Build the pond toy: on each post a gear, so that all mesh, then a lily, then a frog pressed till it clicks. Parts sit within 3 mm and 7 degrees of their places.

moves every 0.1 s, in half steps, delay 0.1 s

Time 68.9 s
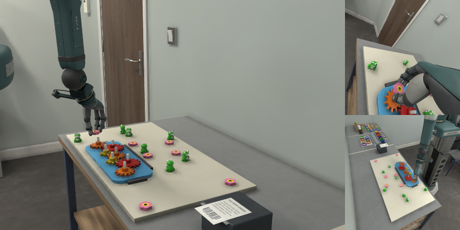C516 R432608571499600500542500591028t515525625i524568625m507568626e418468531

R508502494498500500500m500495498
hold
R502500500500500500500
hold
hold
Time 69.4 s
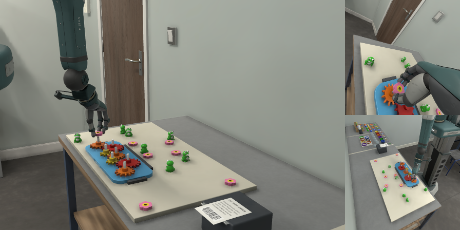C516 R434608569500600500543500590028t515525625i524568625m507568625e420468531

R500504498
R500508498
R500510498
R500512500
R500518500
R500522500
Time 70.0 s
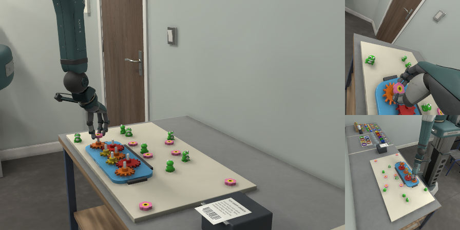C516 R434610569500600500543500590028t515525624i524568625m507569625e420470531

R500520500
R500512498t501509498m499494498
R500506498
hold
Rt501510498i499496499m500494498
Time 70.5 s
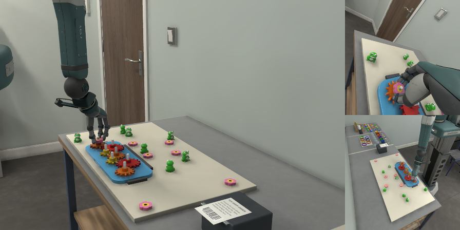C516 R434614569500600500543500590028t515525624i524568625m506568625e421474532

Rt501511498m500493498
Rt500508498m500495498
Rt500503500i500499500m500498500
R500498500t500499500i500501500m500501500
R500496500t500497500i500503500m500503500
R502494498t500495500i500505500m500505500
R514484497502504500500t500490500i500510500m500510500
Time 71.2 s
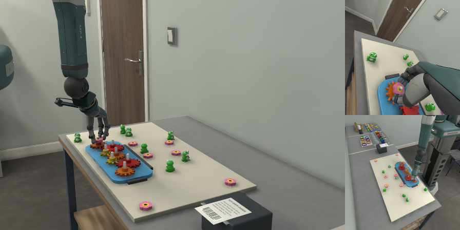C516 R434614569500600500543501590033t515522625i524570625m506571625e421474532

R532474495502508500500t500492500m500508500
R562474489500514500500
R589478486500518500500t500499500
R603486486500522500500
R607492483500522500500
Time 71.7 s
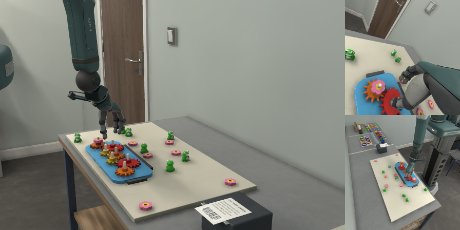C516 R449608567500600500554500584050t515514625i524579625m506580625e427469527

R611496481500520500500
R613498481500520498500
R611500479500520500500
R609504479500518500500
R609510481500518498500
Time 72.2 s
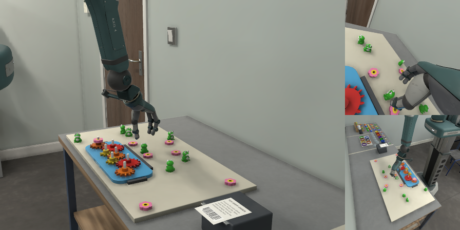C516 R479608563499600500569501572050t515514625i524579625m506580625e440471518

R605518481500516498500
R589530482500514498500
R571538485500510500500
R542534490
R518522495500502498500
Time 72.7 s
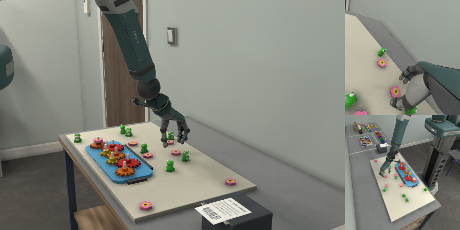C516 R502615559499600500578501563050t515514625i524579625m506580625e450483512

R504510498
hold
R500502498
hold
R500502500t500506500i500495500m500495500
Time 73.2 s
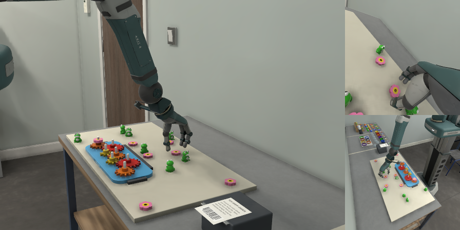C516 R503617559500600500578500563050t515514625i524579625m506580625e451486512

R500512500
R500522500t500506500i500495500m500495500
R500522500t500505500i500495500m500495500
R500518500t500505500i500496500m500495500
R500510500t500505500i500496500m500495500
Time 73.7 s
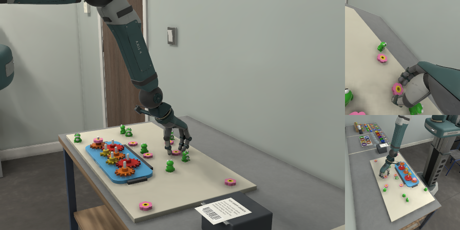C516 R503621559500600500578500563035t515522625i524572625m506572625e452490512

R500504500t500505500i500496500m500495500
Rt500506499i500496500m500495500
Rt500503499i499500500m500499499
Rt501507499i499499500m500498499
Rt501511497i499497499m500496498
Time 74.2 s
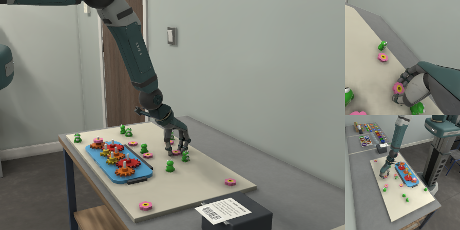C516 R503622559500600500578500563030t515524625i524569625m506568625e452491512

Rt501513497i500495499
Rm500495498
hold
Ri499495499
R500498500
